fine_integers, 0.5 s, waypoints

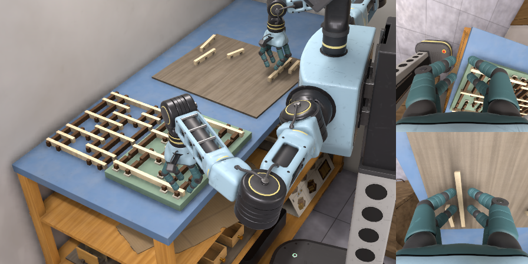R 314 -441 861, 1 1 -100, 95 -32 0, 19, tips 18 -18 131, 19 18 131, -19 18 131, -19 -18 131. L 342 330 945, 1 -1 -100, 100 5 1, 20, tips 19 18 131, 19 -18 131, -19 -18 131, -19 18 131. Base. Camera -127 1309 1911, 32 -73 -60, -93 -36 -6
31429,-44145,86059,-25525,-18288,-123,1928,1814,-1763,13115,1857,1784,13115,-1857,1772,13097,-1857,-1762,13080,34200,33041,94450,21522,22738,0,1955,1884,1802,13080,1857,-1773,13070,-1857,-1804,13083,-1857,1770,13053,0,0,0

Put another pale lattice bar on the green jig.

30575,-45299,85256,-24777,-19269,-110,1943,1814,-1786,13121,1857,1761,13146,-1857,1773,13117,-1857,-1785,13089,34240,33042,94458,21522,22740,10,1959,1885,1720,13074,1857,-1759,13064,-1857,-1752,13077,-1857,1752,13046,1,8,-2
